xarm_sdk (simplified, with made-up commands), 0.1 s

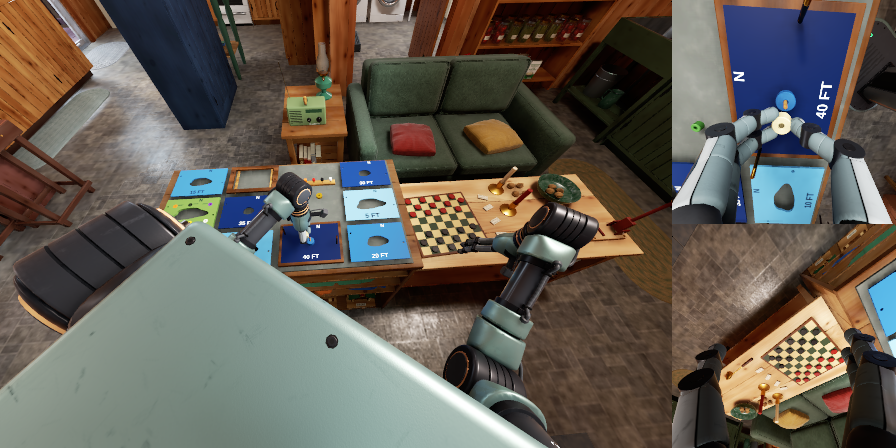R 544 -196 176, 16 0 -99, 0 100 0, 126, tips 0 -75 146, 12 74 147, -12 74 147. L 374 328 82, 0 0 -100, -81 -59 0, 11, tips 0 14 145, 12 -14 146, -12 -14 147. Base. Head 32 58. Camera 112 37 757, 45 28 -85, 53 -85 0
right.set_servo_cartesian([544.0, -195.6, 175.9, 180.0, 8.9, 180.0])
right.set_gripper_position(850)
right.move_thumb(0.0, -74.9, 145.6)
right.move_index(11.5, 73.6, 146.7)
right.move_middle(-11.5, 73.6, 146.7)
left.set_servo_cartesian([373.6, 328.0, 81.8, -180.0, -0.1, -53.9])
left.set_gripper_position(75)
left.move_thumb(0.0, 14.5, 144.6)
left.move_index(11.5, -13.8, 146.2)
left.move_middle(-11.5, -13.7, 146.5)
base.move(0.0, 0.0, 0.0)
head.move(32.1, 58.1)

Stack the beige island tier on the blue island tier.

right.set_servo_cartesian([543.7, -195.5, 175.9, 179.9, 8.9, 180.0])
left.set_servo_cartesian([373.8, 328.1, 81.9, -180.0, -0.1, -53.9])
left.set_gripper_position(0)
left.move_thumb(0.0, 7.4, 141.9)
left.move_index(11.5, -8.5, 144.1)
left.move_middle(-11.5, -7.7, 144.5)
base.move(-0.2, 0.1, 0.0)
